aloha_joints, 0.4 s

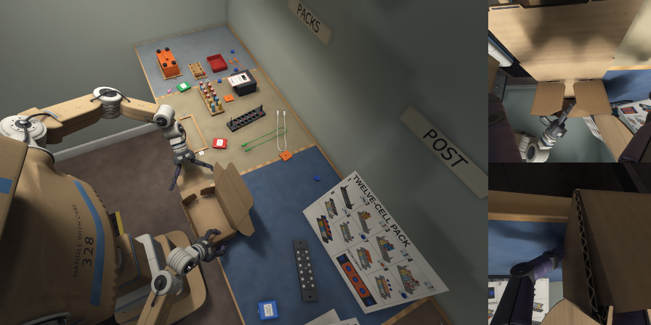R joints 9 14 -49 104 18 -63 -61, 423 -100 874, 63 18 -75, -15 98 11, 29, tips 0 -13 148, 0 33 149. L joints 57 43 -80 75 -50 23 -62, 406 181 898, 1 -72 -69, 100 1 0, 126, tips 0 101 126, 0 -98 133. Torso joints 603. Base. Camera 382 -320 1869, 24 44 -86, 90 -43 3
[1.002, 0.752, -1.389, 1.306, -0.876, 0.396, -1.089, 1.00, 0.000, 0.101, 0.126, 0.000, -0.098, 0.133, 0.155, 0.252, -0.854, 1.813, 0.306, -1.105, -1.061, 0.23, 0.000, -0.013, 0.148, 0.000, 0.033, 0.149, 0.603, 0.000, 0.000, 0.000]

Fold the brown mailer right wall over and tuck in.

[0.980, 0.674, -1.401, 1.256, -0.839, 0.357, -1.088, 1.00, 0.000, 0.102, 0.126, 0.000, -0.102, 0.129, 0.155, 0.251, -0.854, 1.809, 0.300, -1.103, -1.062, 0.11, 0.000, 0.001, 0.143, 0.000, 0.009, 0.143, 0.603, 0.000, 0.000, 0.000]
